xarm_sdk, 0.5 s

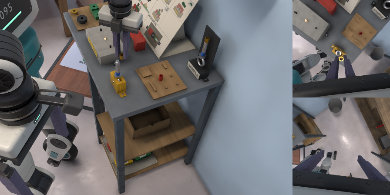R 376 -285 334, 0 0 -100, 0 -100 0, 128. L 364 217 174, 1 0 -100, 100 -7 1, 18. Base. Camera 599 -476 831, -12 62 -77, 96 26 6
right.set_servo_cartesian([376.5, -284.8, 333.6, -180.0, 0.0, 0.0])
right.set_gripper_position(850)
left.set_servo_cartesian([363.6, 216.6, 174.0, 179.2, -0.1, 86.2])
left.set_gripper_position(119)
base.move(0.0, 0.0, 0.0)

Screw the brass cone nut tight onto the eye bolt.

right.set_servo_cartesian([376.3, -284.7, 333.7, -180.0, 0.0, 0.0])
left.set_servo_cartesian([347.4, 212.0, 170.4, 179.8, 0.0, 86.2])
left.set_gripper_position(86)
base.move(-0.2, -0.1, 0.0)
